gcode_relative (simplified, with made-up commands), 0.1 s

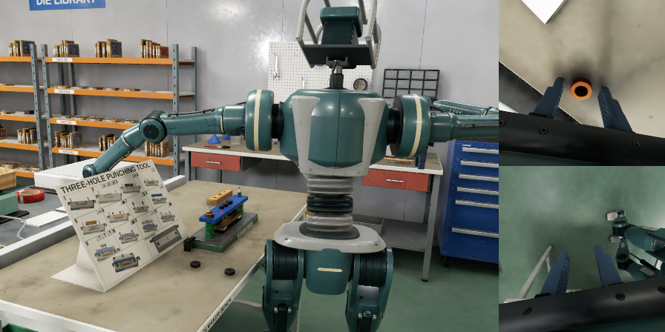R 310 -330 268, 0 0 -100, -100 2 0, 36. L 133 792 15, -3 8 -100, -93 -36 0, 49. Base. Camera -1205 113 561, 97 10 -21, 11 -99 2

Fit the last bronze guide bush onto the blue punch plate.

T2 G91 G1 X0.0 Y0.0 Z0.0 A0.0 B0.0 C0.0 S9.3
